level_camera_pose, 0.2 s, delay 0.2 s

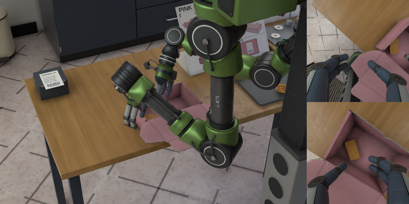R 13 1095 1427, -11 99 2, 43 3 90, 50, tips 0 -34 145, 12 33 146, -12 33 147. L -70 1051 1248, -6 100 3, 49 0 87, 45, tips 0 32 145, 12 -30 146, -12 -30 146. Base. Camera 2009, -1 62 79, 100 1 0
R503774607489599502543503590050t500500500i500500500m500500500 L483763562494600503549500587045t500500500i500500500m500500500 B500500500

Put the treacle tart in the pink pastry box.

R539773619492599507567501574051 L483762562494600503549500587045
